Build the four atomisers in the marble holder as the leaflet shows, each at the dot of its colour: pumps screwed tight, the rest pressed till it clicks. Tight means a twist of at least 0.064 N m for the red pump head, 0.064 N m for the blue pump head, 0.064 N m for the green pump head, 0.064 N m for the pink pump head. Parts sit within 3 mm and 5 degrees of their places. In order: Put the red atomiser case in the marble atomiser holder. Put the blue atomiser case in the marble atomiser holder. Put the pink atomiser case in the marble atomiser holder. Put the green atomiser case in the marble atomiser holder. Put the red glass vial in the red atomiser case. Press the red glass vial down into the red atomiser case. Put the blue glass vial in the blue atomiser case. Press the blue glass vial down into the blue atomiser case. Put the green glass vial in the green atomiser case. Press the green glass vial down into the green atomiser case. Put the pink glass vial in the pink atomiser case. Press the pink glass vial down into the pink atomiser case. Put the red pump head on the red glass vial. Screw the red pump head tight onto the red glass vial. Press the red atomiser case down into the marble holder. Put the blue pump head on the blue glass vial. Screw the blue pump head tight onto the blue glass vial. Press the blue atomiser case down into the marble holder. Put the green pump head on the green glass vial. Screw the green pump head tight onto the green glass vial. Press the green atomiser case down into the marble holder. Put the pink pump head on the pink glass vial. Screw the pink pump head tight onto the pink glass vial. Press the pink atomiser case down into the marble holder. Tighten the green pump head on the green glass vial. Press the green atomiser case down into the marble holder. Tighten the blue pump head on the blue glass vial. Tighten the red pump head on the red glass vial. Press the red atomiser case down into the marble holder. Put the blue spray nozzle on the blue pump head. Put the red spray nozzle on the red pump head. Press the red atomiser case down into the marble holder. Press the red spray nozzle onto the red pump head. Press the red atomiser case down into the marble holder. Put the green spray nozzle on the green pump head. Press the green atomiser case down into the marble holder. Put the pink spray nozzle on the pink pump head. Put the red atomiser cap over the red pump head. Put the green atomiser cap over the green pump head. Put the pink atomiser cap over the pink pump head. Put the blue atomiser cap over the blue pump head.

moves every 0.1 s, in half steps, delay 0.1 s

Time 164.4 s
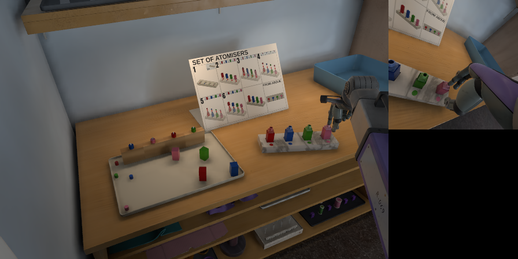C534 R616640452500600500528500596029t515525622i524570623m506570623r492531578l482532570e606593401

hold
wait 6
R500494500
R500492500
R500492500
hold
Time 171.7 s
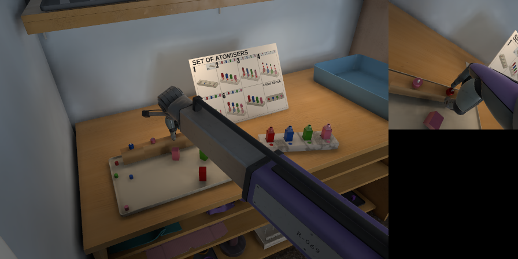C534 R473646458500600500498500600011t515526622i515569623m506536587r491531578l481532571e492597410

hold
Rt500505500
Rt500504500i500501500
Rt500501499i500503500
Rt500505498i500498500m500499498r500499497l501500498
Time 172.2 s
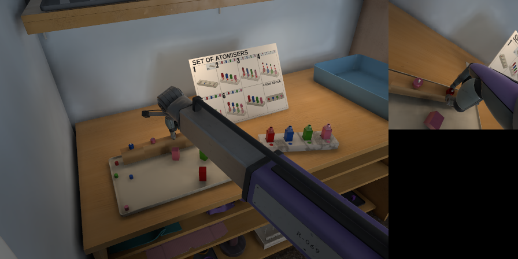C534 R473646458500600500498500600002t515533622i516564622m506536587r491531578l481532571e492597410

Rt501507497i501494499m500498496r500499496l502499496
Ri501493499r500499496
Rt501507498i501493499m501498496r500499496l502500496
Rm501498496r500499496l502500496
Ri501493499m500499496r500499496
Rt500509498i501491498m500499496r500499496l501499496
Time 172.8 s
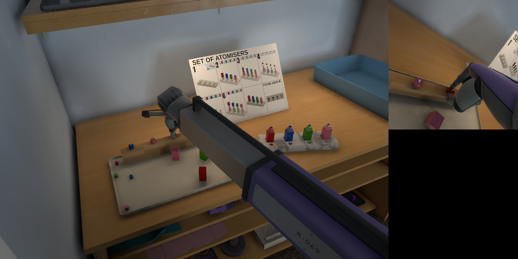C534 R473646458500600500498500600000t516535621i516564622m507534582r492530574l483531565e492597410

Rt501510497m500499496r500499496l500499496
R502486499i501491498m500499496r500499496
R502466499m500499496r500499496l500500497
R502436499m500499496r500499496
R502410501
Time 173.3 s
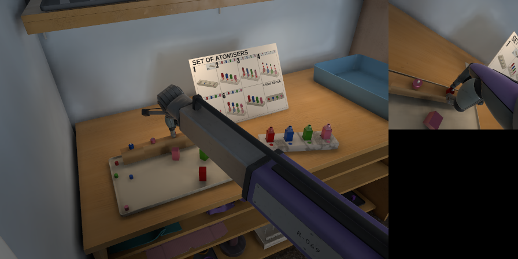C534 R473643458500600500498500600000t515535621i516563622m507532575r492528568l483530559e492595410

R521400500m500500497r500500497l500501499
R552410499
R587430496
R606452496m500501498r500501498
R613466498
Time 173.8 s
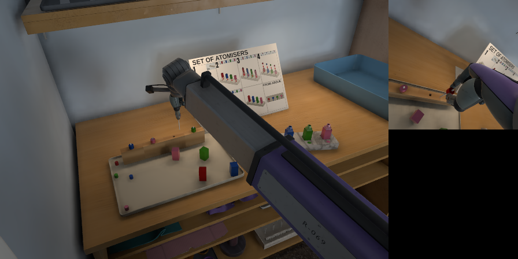C534 R479624458500600500498500600000t515535621i516563622m507532571r492528565l483531557e499578410

R618476497501500498500
R618482497
R618488495
R620492498
R620496498
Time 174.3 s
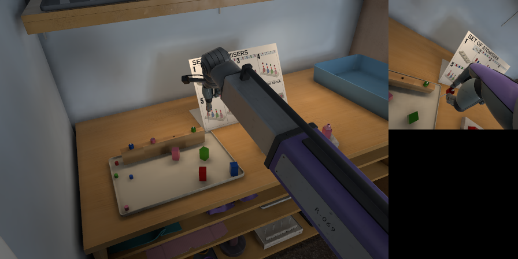C534 R509618458500600500498500600000t515535621i516563622m507533570r492529564l483531557e523574408

R618498497
R618498495
R618498495
R618502495
R616510496
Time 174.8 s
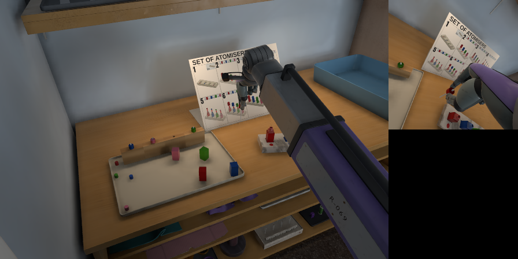C534 R537617457500600500498500600000t515535621i516563622m507533570r492529564l483531557e548574406

R611518497
R592524498
R565528498
R534522498
R515512498
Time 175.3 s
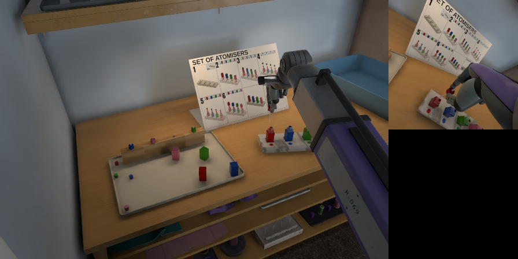C534 R561622457500600500498500600000t515535621i516563622m507533570r492529564l483531557e568578405

R502502499
hold
hold
hold
hold
R498500499
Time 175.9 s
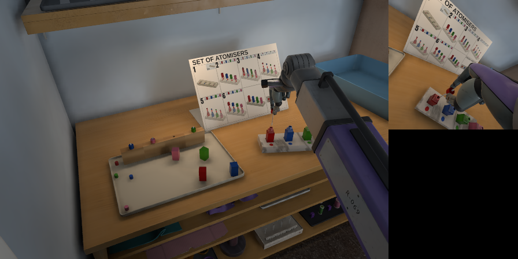C534 R563624457500600500498500600000t515535621i516563622m507533570r492529564l483531557e569580405

hold
hold
R501498498
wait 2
R501516498502500501500
R503536497
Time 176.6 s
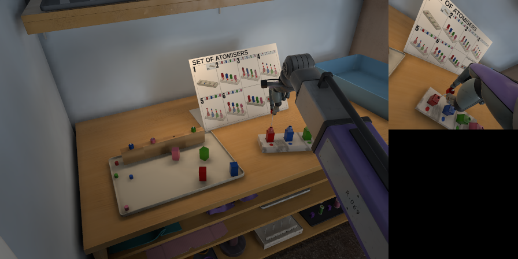C534 R563624457500600500498500600000t515535621i516563622m507533570r492529564l483531557e569580405

R503548497501500502500
R502550499
R500542500
R501538498
R499528498
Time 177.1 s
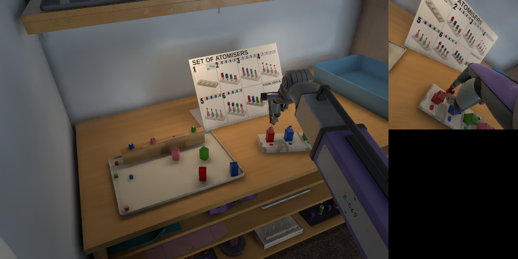C534 R563635457499600501498499600000t515535621i516563622m507533570r492529564l483531557e570588404

R501520498
R500510500
hold
hold
hold
R499498498505500497500
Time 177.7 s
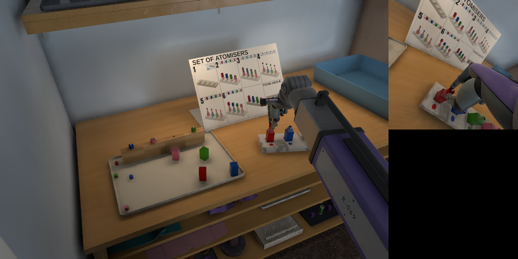C534 R563639457499600501498499600000t515535621i516563622m507533570r492529564l483531557e570592404

R499500498509500496500
R499500498507500496500
hold
hold
R501498498
hold
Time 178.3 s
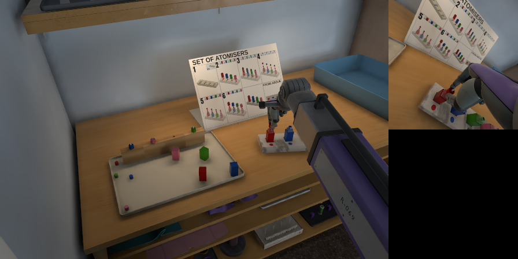C534 R563639457501600505498495600000t515535621i516563622m507533570r492529564l483531557e569593402

R501500498
R500502500
R500504500
R501504498
R501504498
R501504498
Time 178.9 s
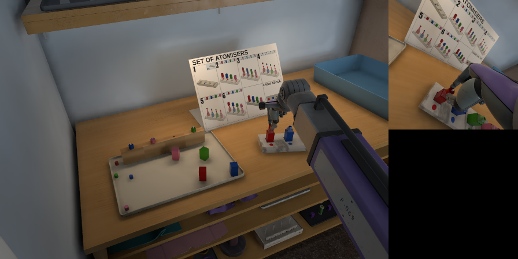C534 R563640457501600505498495600000t515535621i516563622m507533570r492529564l483531557e569594402

R500504500
R500504500
R501504498
R501502498
R500498500
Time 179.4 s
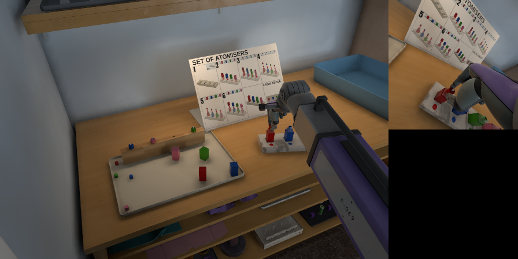C534 R563641457501600505498495600000t515535621i516563622m507533570r492529564l483531557e569595402

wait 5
Rt501505499i501495499
R501498498t500501500i500501500r500500499
Rt500499500r500501500
Rr499500500
Rt500499500i500501500r499500500
Rt500499500r500499500
Rt500495499i500504500r500500499
Rt500496500
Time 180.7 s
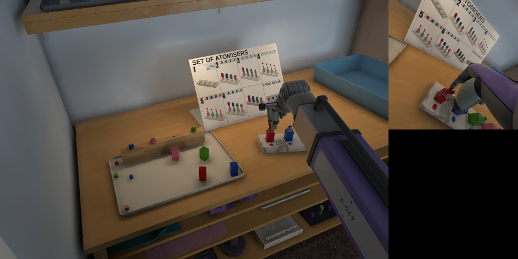C534 R563641457501600505498495600001t515533622i516566623m507533570r492528565l483531557e569595402

Rt500494500m500500503r500500503l500500502
Rm500502511r500501506l500500508
R500500500498500501500i499500500m500501508l500500506
R499498502493500502500m500500508r499503506l500501508
R499498502491500502500m499502507r499502505
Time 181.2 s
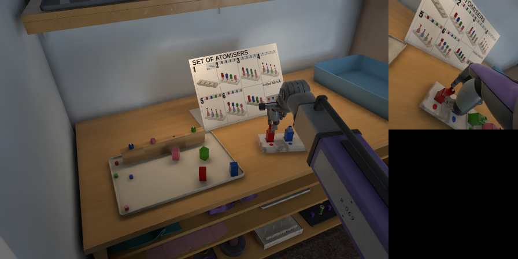C534 R563641457501600504498496600009t515527621i515569623m507534578r492529571l482531563e569595402

Rm499503507r499502504l500501504
Rr500501503
Rt500499501m500501503r500500502l500501502
Rl500501502
Rm500500501r500500501
R502500501499500502500r500500501l500500502
R504500501
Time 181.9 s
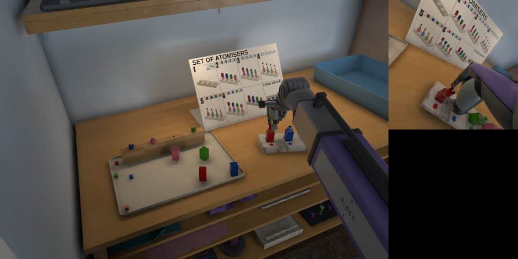C534 R563641457500600500498500600012t515526622i515569623m506536587r491532577l482533569e569594404

hold
Rl500500501
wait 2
Rt500504500
Rt500506500i500499501
hold
Rt500505500i500497500
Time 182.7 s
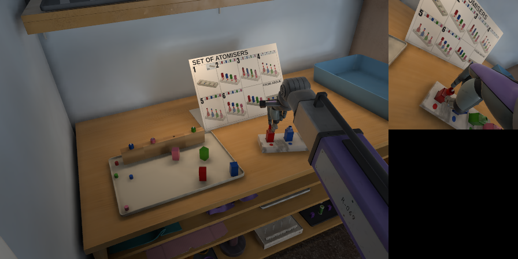C534 R563641457500600500498500600007t515530622i515569623m506536587r491532578l482532570e570594405

Rt500505500i501495500
Rt500505500i501494500
Rt500500499i501495499
Rt500499499i500495499
Rt500506498i500496499m500500499r500499498l501500500
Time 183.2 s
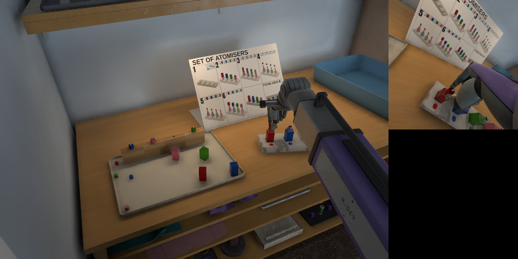C534 R563641457500600500498500600002t515533622i516563622m506536587r491532578l482532570e570594405

Rt501508498m500499496r500499496l501499497
Rm500498496l501499496
Rt501506499m500498496r500499496
Rm500499496r500499496l501500497
Rr500499496
hold
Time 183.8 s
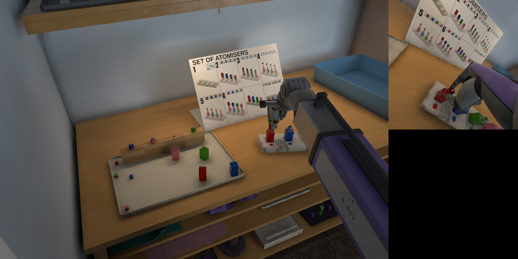C534 R563641457500600500498500600000t515534622i516563622m506534581r492530573l483531565e570594405

Rm500499498r500500497
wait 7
Rt500501499i500499499m500501502r500500502l500500502
Rt500496500i500504500m500501504r500501503l500501503
Rt498496500i501505500m500502504r500501504l500501504
Rt494498500i506503500m500501504r500501504
Rt489502500i510499500m500501503r500501503l500501503
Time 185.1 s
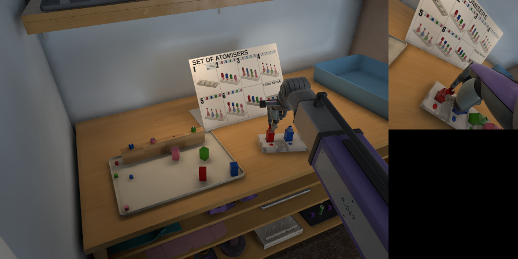C534 R563641457500600500498500600004t514531622i516566622m506535582r492531575l482532566e570594405

Rt488505500i512494500m500501503r500501503
Rt492507500i508493500l500501502
Rt498507500i502493500m500501502r499501502
Rt503508499i497493499l500500502
Rt505509499i495493499m500500502
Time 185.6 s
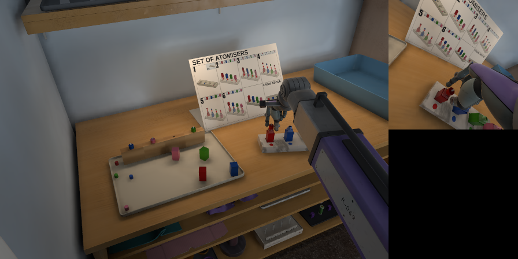C534 R563641457500600500498500600000t502535623i529560622m506537586r492532579l482533569e570594405

Rt506507499i497496499r500500501
Ri497497499
Rt505506498i497498499m500500501l500501501
Rt506505498i496498499r500501501
Rt507505498i495498499m499500502
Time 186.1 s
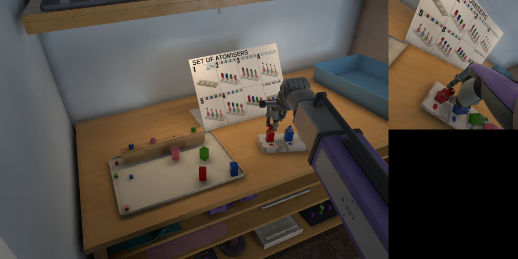C534 R563641457500600500498500600000t505536623i525559622m506538587r491532580l482533571e570594405

Rt508504498i495498499
Rt508504498i495497499
Rt508505498i496496499
Rt507506498
Rt504499500i499501500
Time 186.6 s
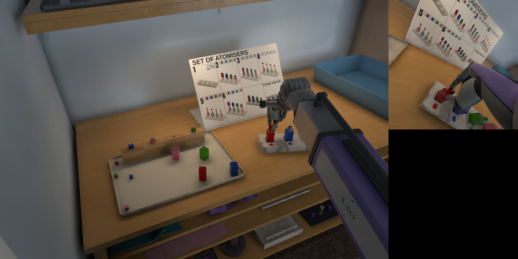C534 R563641457500600500498500600001t512534623i517563622m505538589r491533581l482534572e570594405

Rt502496500i499504500
Rt501496500i499505500
Rt497497500i503504500
Rt490501500i508500500
Rt486505500i512496500
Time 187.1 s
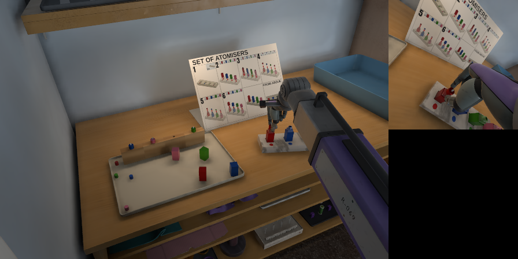C534 R563641457500600500498500600007t515531623i515566622m505538589r491533581l482534572e570594405

Rt488507500i511494500
Rt495507499i505493499
Rt502507499i500493499
Rt506509499i496493499
Rt506507499i496495499
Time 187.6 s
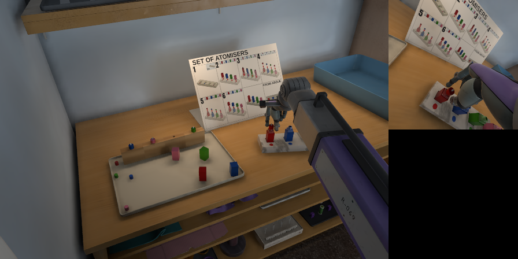C534 R563641457500600500498500600000t502536623i528559622m505538590r491533581l482534572e570594405

Rt505506499
Rt505505499i497498500
Rt506505498i497498499
Rt507504498i495499499
Rt508504498i495498499
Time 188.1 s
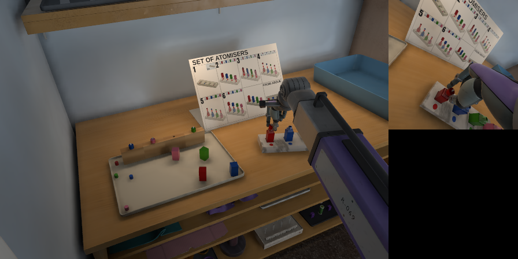C534 R563641457500600500498500600000t506537623i524559622m505539590r491533581l482534572e570594405

Rt508504498i494498499
Rt508505498i495496499
hold
Rt504500500i498501500
Rt502498500i499503500
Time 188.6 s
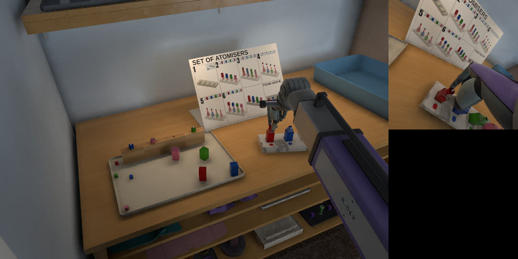C534 R563641457500600500498500600001t513534623i517562622m505538589r491533581l482534572e570594405

Rt502496500i499505500
Rt499497500i501504500
Rt493499500i506502500
Rt487503500i511498500
Rt486506500i512494500
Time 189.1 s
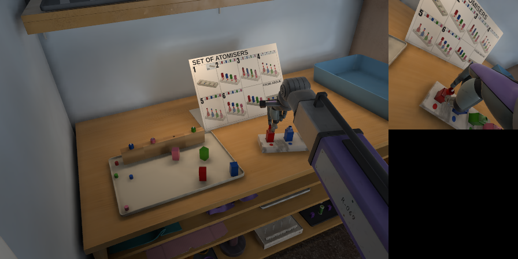C534 R563641457500600500498500600007t514530623i517567622m505538589r491533581l482534572e570594405

Rt492507500i508493500
Rt499507499i502493499
Rt505509499i497493499
Rt506509498i495493498
Rt505507499i496496499
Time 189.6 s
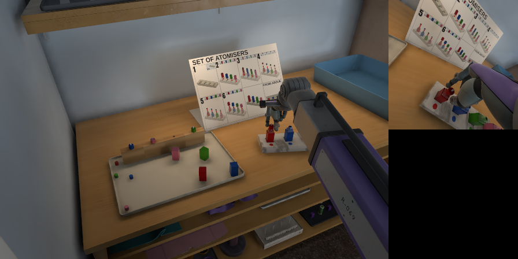C534 R563641457500600500498500600000t503536623i528558622m505539590r491533581l482534572e570594405

Rt505505499i497497500
Rt506505499i497498500
Rt507504498i496498499
Rt508504498i495498499
Rt508504498i495498499
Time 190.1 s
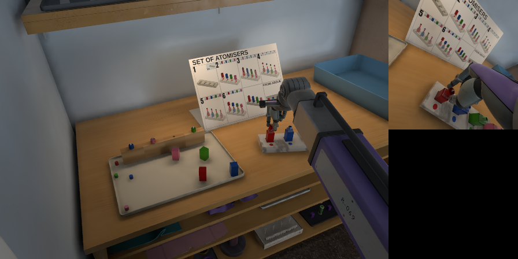C534 R563641457500600500498500600000t506536623i523559622m505539589r491533581l482534572e570594405

Rt508505498i495497499
Rt507506498
Rt506506498i498496499
Rt503499499i499503500
Rt502496499i499506500
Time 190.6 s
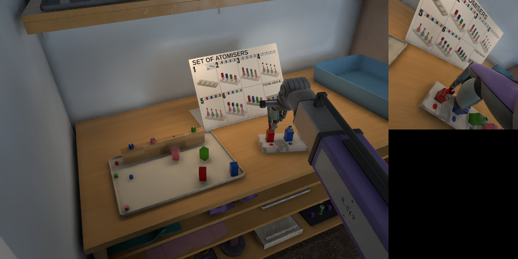C534 R563641457500600500498500600001t514534623i516562622m505538589r491533581l482534572e570594405

Rt500496500
Rt495498500i503503500
Rt489501500i509499500
R501500498t486506500i512495500
Rt490508500i510493500
